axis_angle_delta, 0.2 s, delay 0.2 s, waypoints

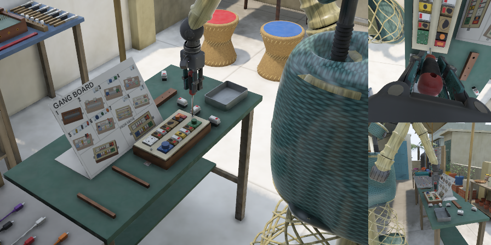R 585 -190 992, -1 -1 -100, 96 -28 -1, 29. Base. Camera -110 1146 1905, 39 -71 -59, -88 -47 -2

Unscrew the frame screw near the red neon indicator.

position: 0.5 0.2 -0.5; rotation: 0.01 0.00 1.00 52.4; gripper: 0.0
base: 0.0 0.0 0.0
